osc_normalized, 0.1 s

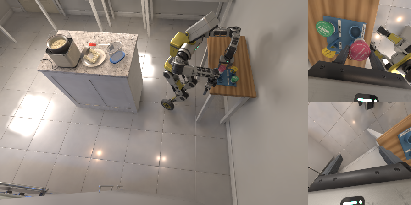R 377 -273 1013, 0 0 -100, 0 100 0, 110. L 392 8 1016, 0 1 -100, -94 -34 0, 60. Base. Camera 445 -1120 2204, -28 36 -89, 83 56 -4

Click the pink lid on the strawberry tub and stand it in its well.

[0.000, 0.000, 0.000, 0.000, 0.000, 0.000, -1.00, 0.056, -0.022, -0.049, 0.000, 0.000, 0.000, 0.17, 0.000, 0.000, 0.000]
